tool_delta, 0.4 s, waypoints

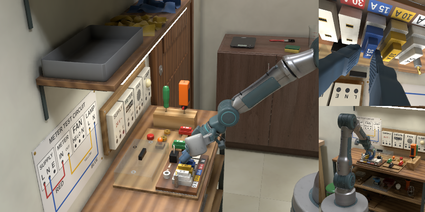R 60 897 1321, -62 78 6, -25 -12 -96, 21. Base. Camera 984, -2 45 89, 100 4 0

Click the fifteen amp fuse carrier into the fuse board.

R494501491500500500502 B500500500
